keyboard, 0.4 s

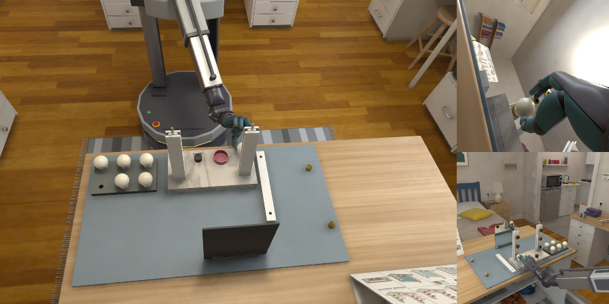R 94 881 636, 2 2 -100, 59 -81 0, 50, tips 15 15 122, 23 80 123, 7 80 123, -8 32 78, -18 32 70. Base. Camera 973, 4 83 56, 100 -5 0

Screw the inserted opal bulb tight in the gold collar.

> d2 f2 s11 k4 j43 x1
